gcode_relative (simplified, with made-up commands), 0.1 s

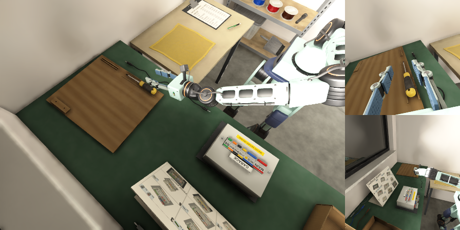R 540 -508 148, 2 -94 -35, -100 0 -5, 53. Base. Camera 878 -175 755, -36 -23 -91, -63 78 6

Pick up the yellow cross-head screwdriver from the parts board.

G91 G1 X0.9 Y-4.1 Z-14.8 A0.1 B0.9 C0.7 S53.5
